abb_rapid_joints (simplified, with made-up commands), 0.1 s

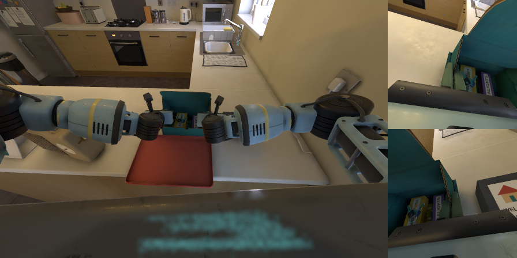R joints 91 27 -105 112 -164 86 104, 540 -103 117, 87 -10 -48, -12 -99 -1, 2. L joints 103 29 -118 111 -165 67 109, 564 107 123, 88 -8 -46, -8 -100 2, 2. Torso joints 512. Base. Head -3 49. Camera 96 -4 525, 66 -4 -75, -6 -100 0
T_ROB_R: MoveAbsJ [91.4,27.0,-104.6,111.6,-164.2,86.4,104.4], v10, fine, tool0;
T_ROB_R: g_MoveTo 2.4;
T_ROB_L: MoveAbsJ [103.3,29.4,-118.1,110.8,-164.8,67.2,109.3], v10, fine, tool0;
T_ROB_L: g_MoveTo 2.3;
Set_torso [512.5];
Set_base [0.0,0.0,0.0];
Set_head [-3.2,48.9];

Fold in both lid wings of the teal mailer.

T_ROB_R: MoveAbsJ [91.4,27.1,-104.5,111.4,-163.7,85.4,104.1], v30, fine, tool0;
T_ROB_R: g_MoveTo 4.1;
T_ROB_L: MoveAbsJ [103.3,29.2,-118.0,110.6,-164.7,67.1,109.2], v10, fine, tool0;
T_ROB_L: g_MoveTo 20.3;
Set_base [0.1,0.0,0.0];
